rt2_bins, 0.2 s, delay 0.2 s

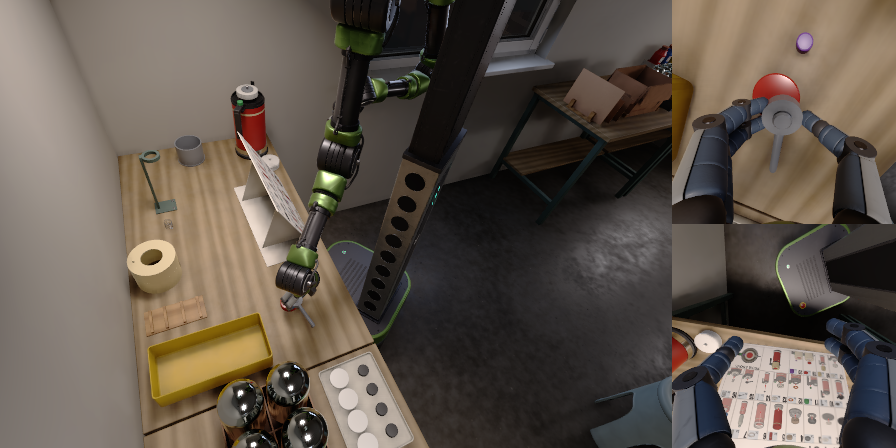R 222 -44 265, 0 0 -100, -94 33 0, 92, tips 0 -55 146, 12 54 147, -12 54 147. L 46 478 37, 22 2 -98, -24 -97 -8, 33, tips 0 26 144, 12 -24 146, -12 -25 146. Base. Camera -263 962 1041, 27 -61 -74, -85 -51 11

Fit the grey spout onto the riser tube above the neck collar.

0 128 128 128 128 128 128 69 128 128 128 128 128 128 128 128 128 139 127 145 130 130 108 218 128 128 128 128 129 128 128 129 128 128 128 128
